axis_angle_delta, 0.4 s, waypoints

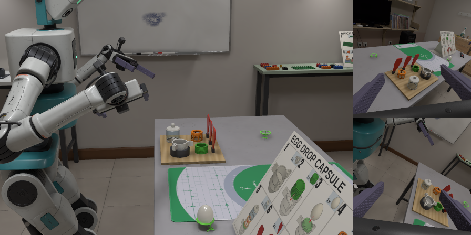R 297 -300 275, 17 89 -41, 94 -3 33, 128. L 420 272 272, 53 -80 -27, -72 -60 36, 128. Base. Camera 225 -1486 589, 19 94 -29, 98 -20 -1

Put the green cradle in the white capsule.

right position: 0.0 -0.2 0.0
left position: 0.1 -0.2 0.0; rotation: 0.40 0.82 -0.41 0.1
base: 3.2 -0.2 -9.6
